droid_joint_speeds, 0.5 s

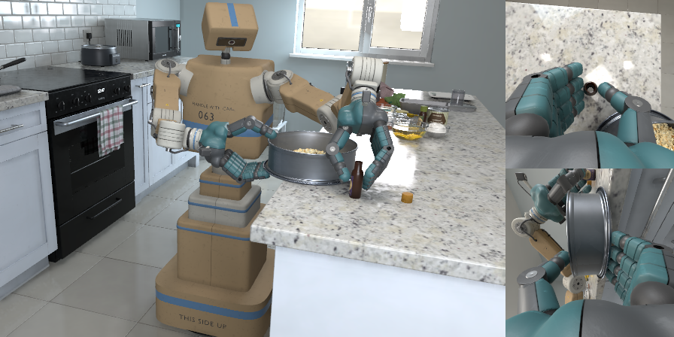R joints 79 -9 38 87 -71 106, 634 326 955, -14 98 -10, 1 -10 -100, 74, tips 0 -51 180, 43 48 184, 14 48 184, -14 48 184, -43 48 184. L joints 70 57 53 -137 89 -96, 771 584 972, 59 7 -80, 11 -99 0, 27, tips 0 30 181, 43 -23 184, 14 -23 184, -14 -23 184, -43 -23 184. Torso joints 301. Camera 1873 639 1324, -92 -26 -31, -28 96 4

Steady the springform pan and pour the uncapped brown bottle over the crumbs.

[0.00, 0.00, 0.00, 0.00, 0.00, 0.00, 0.63, 0.000, 0.000, 0.000, 0.000, 0.000, 0.000, 0.000, 0.000, 0.000, 0.000, 0.000, 0.000, 0.000, 0.000, 0.000, 0.01, -0.01, -0.03, -0.01, -0.01, -0.01, 0.97, 0.000, -0.020, -0.009, 0.000, 0.008, -0.004, 0.000, 0.008, -0.004, 0.000, 0.008, -0.004, 0.000, 0.008, -0.004, 0.000]
